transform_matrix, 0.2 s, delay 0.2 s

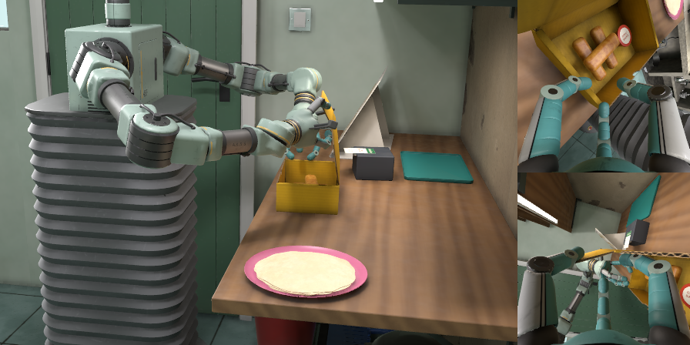R 568 -97 229, 41 91 -1, -25 10 -96, 57, tips 0 -41 147, 24 21 146, -32 18 146. L 505 96 99, 1 -65 -76, 0 -76 65, 43, tips 0 31 147, 26 -14 147, -25 -14 146. Base. Camera 639 -1704 558, -13 95 -28, 99 14 2
right matrix: 0.877 -0.251 0.409 0.568 -0.398 0.098 0.912 -0.097 -0.269 -0.963 -0.014 0.229; gripper: 0.057; thumb: 0.000 -0.041 0.147; index: 0.024 0.021 0.146; middle: -0.032 0.018 0.146
left matrix: 1.000 -0.002 0.008 0.505 0.003 -0.763 -0.646 0.096 0.008 0.646 -0.763 0.099; gripper: 0.043; thumb: 0.000 0.031 0.147; index: 0.026 -0.014 0.147; middle: -0.025 -0.014 0.146
base: 0.000 0.000 0.000

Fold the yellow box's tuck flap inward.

right matrix: 0.860 0.077 0.505 0.568 -0.510 0.082 0.856 -0.097 0.025 -0.994 0.110 0.170; gripper: 0.054; thumb: 0.000 -0.036 0.146; index: 0.027 0.014 0.145; middle: -0.028 0.016 0.145
left matrix: 1.000 0.003 0.000 0.505 0.002 -0.766 -0.643 0.097 -0.002 0.643 -0.766 0.092; gripper: 0.052; thumb: 0.000 0.030 0.146; index: 0.028 -0.023 0.148; middle: -0.027 -0.024 0.148
